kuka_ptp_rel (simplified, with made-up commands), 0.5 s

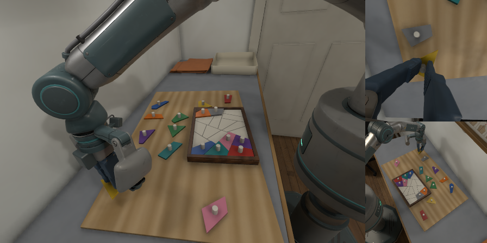R joints -46 60 61 0 59 -50, 528 520 77, 1 0 -100, -99 -10 -1, 12. Torso joints 174. Base. Camera 222 606 428, 52 -62 -59, -80 -59 -8

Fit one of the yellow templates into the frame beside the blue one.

PTP_REL {A1 6.20, A2 -14.16, A3 28.93, A4 -0.31, A5 -14.35, A6 -37.02}
GRIP(8.6)
